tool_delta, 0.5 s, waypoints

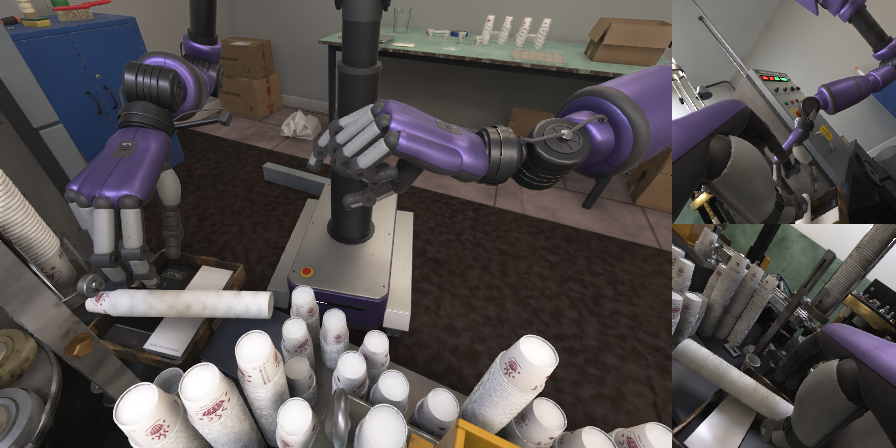R -332 433 388, 1 95 -30, -5 -30 -95, 72, tips 27 33 217, 41 130 219, 11 131 219, -18 70 116, -38 69 104. L 4 307 473, -76 65 3, 64 76 -10, 46, tips 27 -32 217, 26 -131 219, 11 -76 130, -17 -70 116, -37 -68 104. Camera 1154, 1 66 75, 100 -1 0

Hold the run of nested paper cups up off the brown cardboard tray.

R500515513495501499499t500500500i500500500r500500500l500500500 L517483506502529517499t500500501i500500500m500500500r500500500l501500500
